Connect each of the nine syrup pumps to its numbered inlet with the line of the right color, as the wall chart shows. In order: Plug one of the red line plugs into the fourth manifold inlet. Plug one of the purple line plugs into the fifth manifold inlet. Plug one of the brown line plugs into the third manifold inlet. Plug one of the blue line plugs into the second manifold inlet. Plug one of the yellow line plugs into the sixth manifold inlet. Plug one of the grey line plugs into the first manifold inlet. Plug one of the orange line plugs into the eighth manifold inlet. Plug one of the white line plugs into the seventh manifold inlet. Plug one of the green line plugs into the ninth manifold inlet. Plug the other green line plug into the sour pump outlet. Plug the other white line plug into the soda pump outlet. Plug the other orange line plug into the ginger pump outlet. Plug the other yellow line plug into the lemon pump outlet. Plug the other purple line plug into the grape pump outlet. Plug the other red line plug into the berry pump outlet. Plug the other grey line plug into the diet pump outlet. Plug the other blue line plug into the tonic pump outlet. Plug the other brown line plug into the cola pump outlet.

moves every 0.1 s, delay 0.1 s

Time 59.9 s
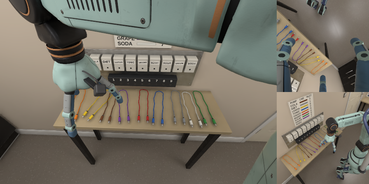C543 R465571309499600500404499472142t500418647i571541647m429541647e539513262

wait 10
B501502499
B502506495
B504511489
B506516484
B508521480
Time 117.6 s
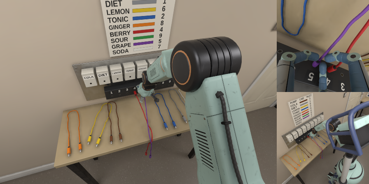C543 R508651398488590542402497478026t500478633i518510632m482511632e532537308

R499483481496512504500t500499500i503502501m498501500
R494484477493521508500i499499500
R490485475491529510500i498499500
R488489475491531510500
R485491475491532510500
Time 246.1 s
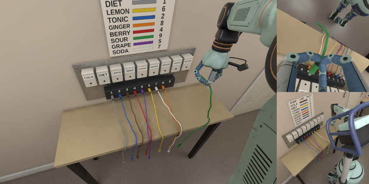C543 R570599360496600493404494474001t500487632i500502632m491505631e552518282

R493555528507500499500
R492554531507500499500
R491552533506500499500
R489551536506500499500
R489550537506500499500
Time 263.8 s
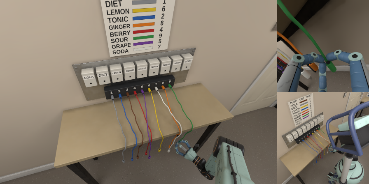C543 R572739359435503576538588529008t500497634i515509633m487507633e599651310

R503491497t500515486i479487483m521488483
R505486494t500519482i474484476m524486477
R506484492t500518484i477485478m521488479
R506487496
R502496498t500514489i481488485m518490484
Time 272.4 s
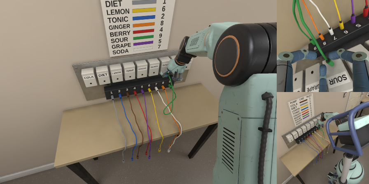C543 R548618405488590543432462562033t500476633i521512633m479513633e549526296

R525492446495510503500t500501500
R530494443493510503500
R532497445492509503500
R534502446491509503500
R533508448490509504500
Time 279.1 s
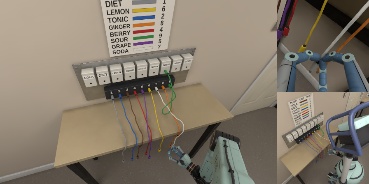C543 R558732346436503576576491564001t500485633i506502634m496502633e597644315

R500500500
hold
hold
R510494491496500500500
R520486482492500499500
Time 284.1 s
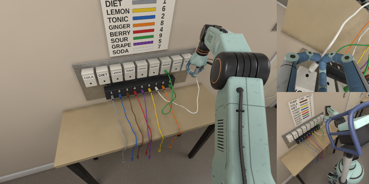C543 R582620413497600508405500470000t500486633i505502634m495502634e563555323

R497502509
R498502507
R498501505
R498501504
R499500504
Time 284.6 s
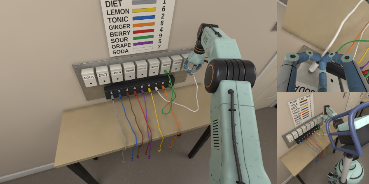C543 R580621417497600508405500470000t500486633i505502634m495502634e563561327

R499499505501500500500t500512492i484491486m517491486
R499498505504500501500t500514490i482490483m519490483
R499498504507500502500t500516488i480489479m521488479
Rt500518486i478488476m523487476
Rt500519485i476486473m525486473
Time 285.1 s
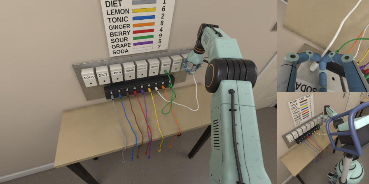C543 R580620419496599515405500470000t500486633i505502634m495502634e563557325

R499500502t500521483i474486470m527485470
hold
R499500502502499501500
R498501503509499503500
R498501505516500505500
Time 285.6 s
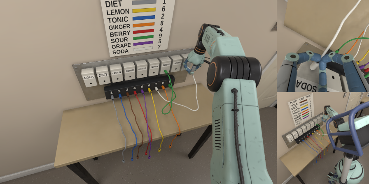C543 R580620419494598517405500469000t500487633i505502634m495502633e563553322

R497500506519500505500
R497501507518500505500
R497501508511500503500
R497500507
R497499508i474485470
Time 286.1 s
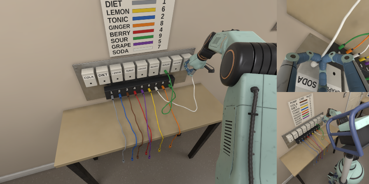C543 R579620421488590541405501470000t500487633i505502634m495502633e563542314

R496500509
hold
hold
hold
hold
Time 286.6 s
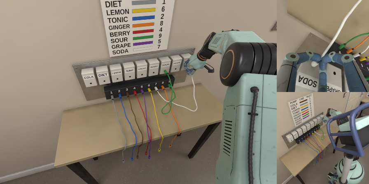C543 R579620422488590541405501470000t500487633i505502634m495502633e563543315

hold
hold
R498500503
R499500498t500516488i480489478m521488478
R499501497t500504495i496498491m504498491
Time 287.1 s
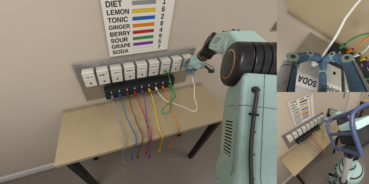C543 R579620420488590542405501470000t500487633i505502634m495502633e563542313

R499499498t500493499i512507498m488507498
R501494496t500491500i516509500m485509500
R503490490t500491500i517510501m486509502
R507489478500503501500i509505502m492505502
R511491466499507503500t500499500i503502501m497502501
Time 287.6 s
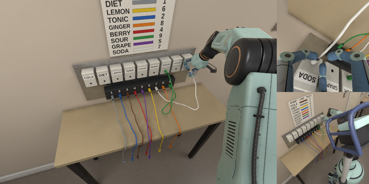C543 R581617415488590542404501471031t500476632i520512632m481511632e563537309

R515490452497509504500i499500500
R518491442495511504500i499499500
R518493437493513505500
R517497436491515506500
R515505437489518507500
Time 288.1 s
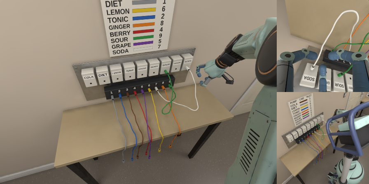C543 R590613385488592537401490493030t500477633i520511633m480511633e561523289

R515514439488522510500
R514525445489526513500
R512534451490529514500
R511538458491531515500
R510538462492531515500
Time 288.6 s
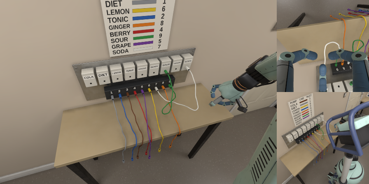C543 R596627356481594528415470544030t500477633i520511633m480511633e563519282

R508539464492532514500
R506539467492532514500
R503538470492531515500
R501538473491530516500
R499537477491529517500
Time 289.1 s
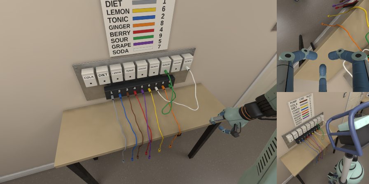C543 R599648338471591529466462586030t500477633i520511633m480511633e573524286

R496537480491529518500
R494537484490528519500
R494535488491526520500
R492535491491526521500
R492534494491526521500
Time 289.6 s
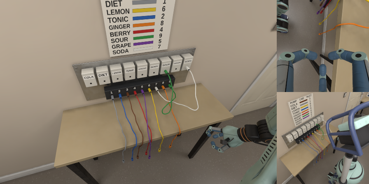C543 R595668330454583533527477594030t500477633i520511633m480511633e591537295

R492535496490526522500
R492536498490525523500
R492535500491525522500
R493536501491525523500
R494538502491525523500
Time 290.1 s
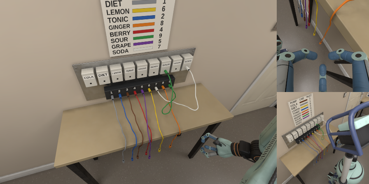C543 R590688330440566545570515570030t500477633i520511633m480511633e610561302

R495540504492524523500
R495544506492524524500
R495549508492524525500
R495553512493522526500
R492558515494520528500
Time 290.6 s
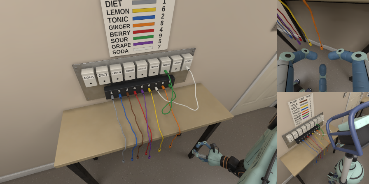C543 R587712334438545564575559531030t500477633i520511633m480511633e621598306

R487560517496517528500
R481561517498513529500
R473558513502508526500
R467552507507503522500
R468539499509501515500
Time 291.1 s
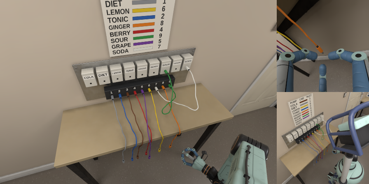C543 R575743342435512575540589520030t500477633i520511633m480511633e608648304

R474525494509500507500
R485512496506500502500
hold
hold
hold
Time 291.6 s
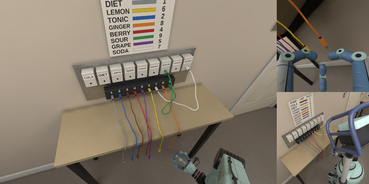C543 R568749340434501575534590528030t500477633i520511633m480511633e600661300

R500500500
R500499501
R498493504
R495486509
R492481513
R489478518
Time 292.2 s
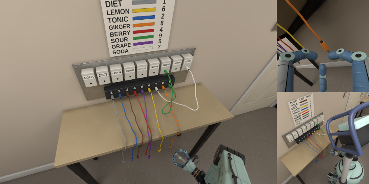C543 R566743344434502575534590528030t500477633i520511633m480511633e600656305

R485483521
R482490523
R484496519
R488498514
R494499508500501500500
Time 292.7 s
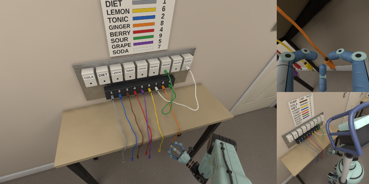C543 R558738354434501575534590528030t500477633i520511633m480511633e593651315

hold
R500500500
hold
Rt500505500i496498500m505497500
R500500499
R501499498i495498500m505497500
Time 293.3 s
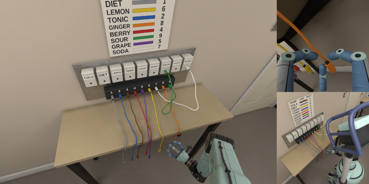C543 R558738355435502576534590528024t500481633i518510633m483510633e592650315

Rt500503500i495498500m505497500
R500500500t500503500i496498500m505497500
Rt500504500i496497500m505497500
Rt500504500i495497500m505497500
Rt500504500i500499500m505497500
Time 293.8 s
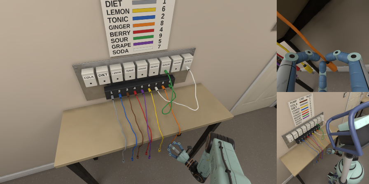C543 R558738355435502576534590528012t500485633i512508634m489505633e592650315

Rt500505500m505498499
Rt500505499m506498499
Rt500505499m506498499
Rt500505500m505498500
Rt500505500m505497500
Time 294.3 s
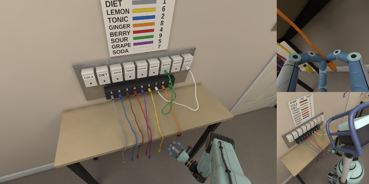C543 R558738355435502576534590528005t500491633i515508634m495503634e592650315

Rt500505500m505497499
Rt500507499
R501496498t500507498
R503491497t500506495i492496495m508494493
R506486494t500511491i485492490m515489486
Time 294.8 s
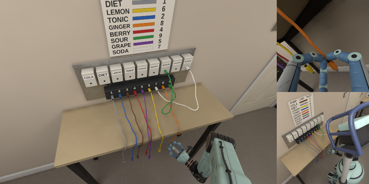C543 R558736354435502576534590528003t500494635i515509634m496504636e593648316

R507484493t500512490i484491488m517488484
R504489495
hold
R500499500i485491488
Rt500512490i484491488m518488483
Rt500513489i484491487
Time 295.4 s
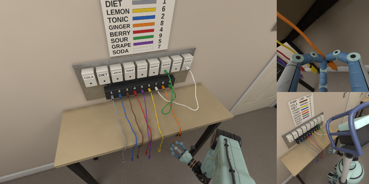C543 R560731352435502576534590528002t500495634i513507634m496504635e597644316

R502499498i483490487m519488482
R510495490496500500500t500514489i483490486m520487481
R519488482492500500500t500514488i482490485
R525475477487501498500t500515487i481489484m521486478
R525463475482502495500t500517485i479488481m523485475
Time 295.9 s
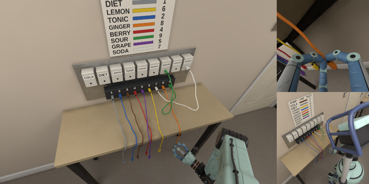C543 R566728346435508576535592520001t500495634i513507633m496504635e606634314

R517452477478501493500t500519483i477487478m525484472
R506447480478499491500t500520481i475486475m527483468
R496443484481494488500t500521480i474486474m528483467
R490443487486487485500
R487443489490481482500
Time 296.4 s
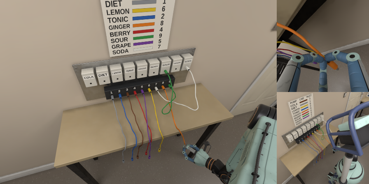C543 R571702335439545565551585488000t500495634i512507633m496504635e610583314

R486444490494477479500
R489447492497475476500i475486475
R492451493499474475500
R494455495502474476500
R495457499505474477500
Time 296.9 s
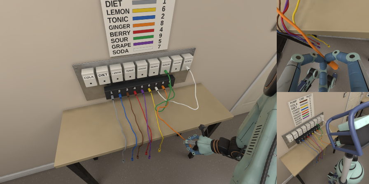C543 R566674330444575536582555512000t500495634i512507633m496503635e582538303

R494459503507473478500
R491462506508472480500
R488464509509471482500
R486465512510470484500t500520482i477486477m526484470
R483466514509469487500t500516486i480489483m523486477
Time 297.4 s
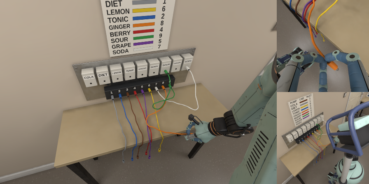C543 R561653333462589524578517560000t500495634i512507633m496503635e558519283

R480468514508469489500t500513490i485491488m518488483
R479469514507467490500t500511491i487492490m516490486
R478470514506467490500
R478470513505467490500m517490485
R479471512504468489500
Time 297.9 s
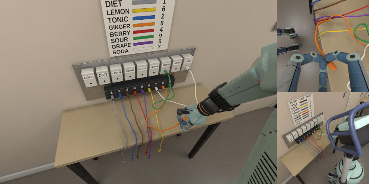C543 R550636340470594516530494595001t500494634i512507633m496503635e549514271

R480470515504468488500
R480469518504468487500
R479469524505469486500t500513490i485491488m518489484
R476470531506471486500t500515488i483490486m520488481
R470478537505475488500t500517486i481488483m522487477
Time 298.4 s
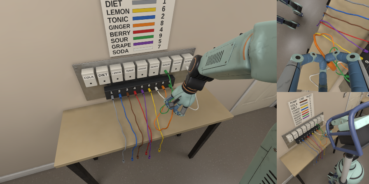C543 R539619350487599511469486594001t500494634i512508633m496503635e545514269

R465488541504480492500t500518484i479487480m524486474
R463499543503485495500t500520482i477486477m526484470
R463505545502488497500t500521480i475485474m528484467
R468508547501492499500
R475510548501495500500
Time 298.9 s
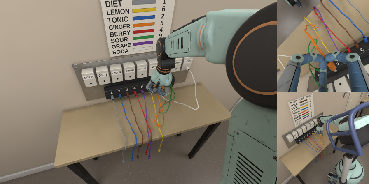C543 R520616373497599513439488578000t500495634i511507633m496503635e539522289

R482510541
R490509530
R496505516
Rt500520482i477486477m527484470
Rt500517486i481488483m523486477
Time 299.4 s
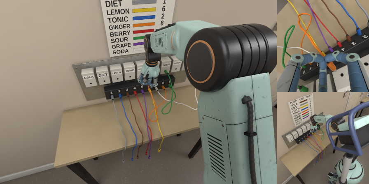C543 R514620390496599513437487576000t500495634i511507633m496503635e535530300

R500500499501500500500t500513490i486491488m519489483
R500500500t500512491i488492490m517490486
Rm517490485
hold
R500500501500499500500
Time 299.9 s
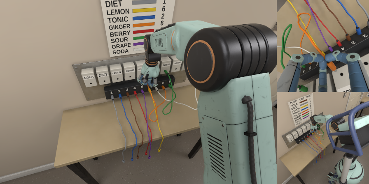C543 R514620390496599514437487576001t500494634i512508633m496503635e535530300

R496498507500496500500
R493497513500493499500
R494499515
R496501513500498500500
R499502509
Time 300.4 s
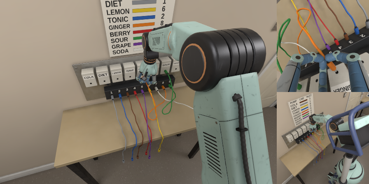C543 R512619395496599514431487572001t500494634i512508633m496503635e534534305

R500502507
R500502506
R499501505
R499500504
R498499504501500500500t500513490i486491488m518489484
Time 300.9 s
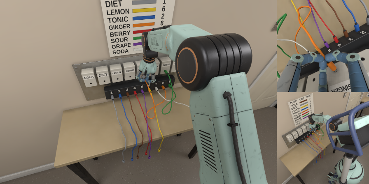C543 R511620398496599514431487571001t500494634i512508633m496503635e533537307

R498498505504500501500t500515487i483490485m520488480
R498497505506500501500t500517486i481488483m523487477
R499497503505500501500t500519484i479487480m525486474
Rt500520482i477486477m526485470
Rt500522480i475485474m528484467
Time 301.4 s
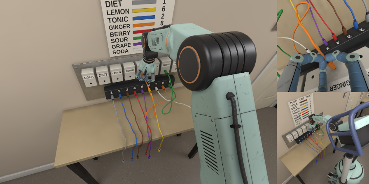C543 R511619400495598520431482570000t500494634i512507633m496502635e534535306

hold
hold
R499500503507500502500
R499501505513500504500
R498500506516500505500
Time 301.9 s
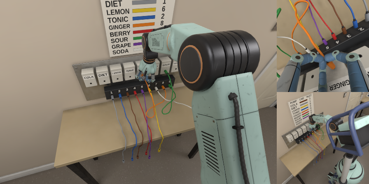C543 R510620400493596526431476569000t500494634i511506633m496502635e535532302

R498500507516500505500
R498500508510501503500
R497500509504501501500i476487475
R497500509
hold
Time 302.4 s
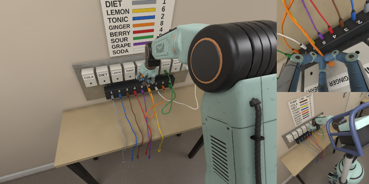C543 R510620402488590542433462563000t500493634i511505633m496501635e536528299

R498499509
hold
hold
R499500503i476488476m527486468
R501500498t500514486i482492483m519491478
R501500498t500497496i496499495m500501493
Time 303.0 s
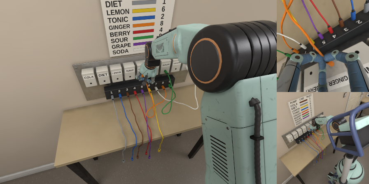C543 R510620401488590542433462563000t500493634i511505633m496501635e536528297

R501499498t500485499i507505500m486509498
R501494495t500483500i509506500m484511499
R503490490t500484502i510506501m485509501
R506489479t500494500i505503501m493504501
R511490467499501501500t500499500
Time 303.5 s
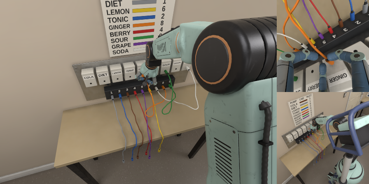C543 R511617398488590543433461563031t500475633i520512632m481511632e537524292

R519490454498504501500t500502500i499499500
R527491446496506502500
R533493444493509503500
R535497445490512504500
R536505447488515506500
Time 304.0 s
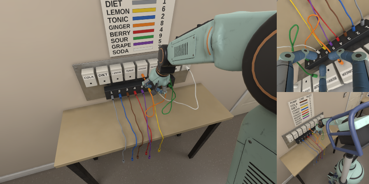C543 R524612372489592538442463573030t500477633i520511632m480511632e544514269

R536513448486519508500
R534523452485524511500
R531531457485527513500
R528536462485529513500
R524536468487530512500
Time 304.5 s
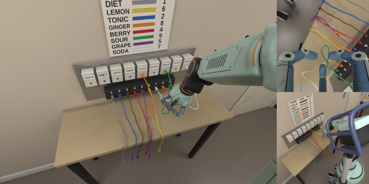C543 R542624345481596521485476596030t500477633i520511632m480511632e546512263

R523535472488530512500
R522534474489531512500
R520532476489531511500
R519533477489531511500
R516532480488530511500
